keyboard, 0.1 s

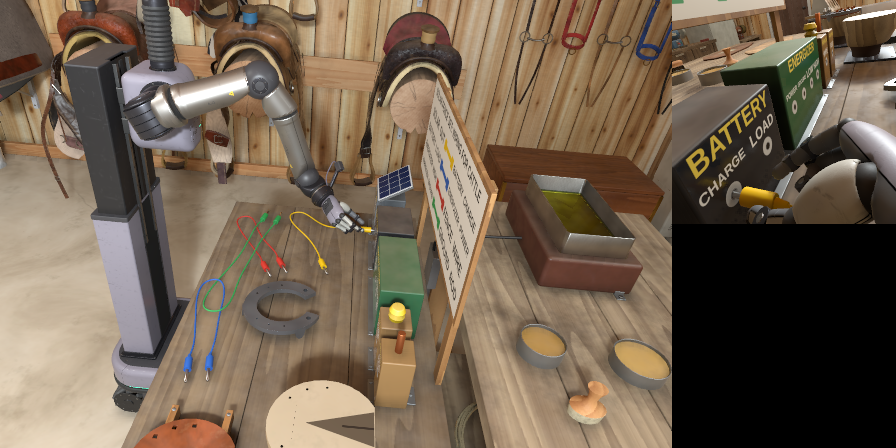R 115 686 1061, 87 50 -5, -6 0 -100, 16, tips 12 20 104, 13 59 105, 6 37 62, -8 34 55. Base. Camera 759, 4 54 84, 100 -7 0

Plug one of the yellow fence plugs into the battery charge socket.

> d2 f2 x1
